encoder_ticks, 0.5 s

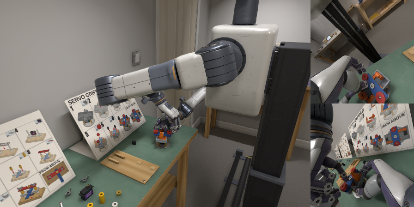R joints 33 49 -87 95 8 25 111, 367 -38 52, -36 90 -26, 93 37 -1, 47, tips 15 15 124, 24 77 125, 6 77 125, -10 43 56, -22 42 51. L joints 72 14 -103 96 108 -78 -99, 318 -8 87, 0 1 -100, 100 5 0, 25, tips 16 -27 124, 24 -66 125, 6 -68 126, -10 -41 58, -22 -41 52. Torso joints 826. Base. Camera -71 757 596, 48 -78 -39, -86 -52 -1
2418,2610,1064,3132,2141,2334,3310,47,15,15,124,24,77,125,6,77,125,-10,43,56,-22,42,51,2870,2208,874,3145,3276,1155,926,25,16,-27,124,24,-66,125,6,-68,126,-10,-41,58,-22,-41,52,826,0,0,2048

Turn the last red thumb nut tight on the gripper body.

2417,2610,1065,3133,2141,2334,3308,32,17,29,122,23,70,124,6,72,124,-10,43,56,-21,42,51,2850,2405,859,3348,3047,1538,1578,27,15,-26,124,24,-67,125,6,-68,126,-10,-40,63,-21,-39,59,826,0,0,2048
